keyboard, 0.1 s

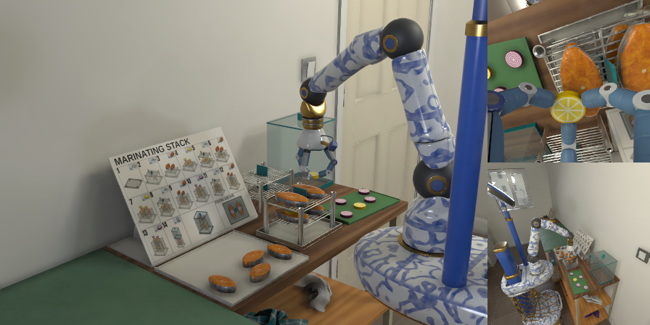R 190 551 1580, 1 100 1, -100 1 -2, 33, tips 0 -25 132, 21 11 133, -21 12 132. Base. Camera 704, 0 30 95, 100 1 0

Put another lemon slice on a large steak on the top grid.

> a15 r1 s17 e1 x15
